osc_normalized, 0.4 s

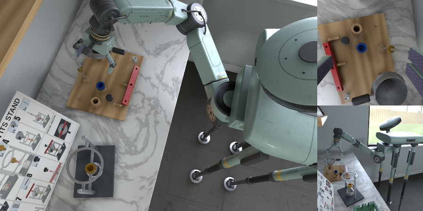R 735 -13 227, 23 24 -94, 96 -22 18, 115. Base. Camera 428 382 1045, 4 -34 -94, -97 -26 5

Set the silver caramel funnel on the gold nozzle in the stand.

[0.165, -0.524, -0.157, 0.176, 0.055, -0.392, -0.91, 0.000, 0.000, 0.000]
